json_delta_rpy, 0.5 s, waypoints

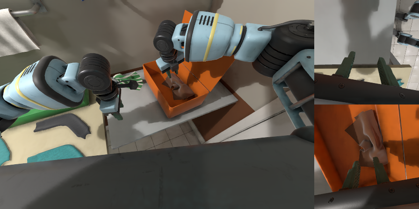R 594 -130 941, 21 -27 -94, 30 -90 33, 29. L 408 127 919, 1 0 -100, -100 -2 -1, 50. Base. Head -6 57. Camera 179 -7 1308, 54 -5 -84, -10 -99 0

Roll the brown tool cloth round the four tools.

{"right": {"position": {"x": 26.0, "y": -48.0, "z": -40.0}, "rotation": {"roll": -8.8, "pitch": 3.9, "yaw": -0.8}, "grip": 0.06}, "left": {"position": {"x": 0.1, "y": 0.0, "z": -0.1}}}
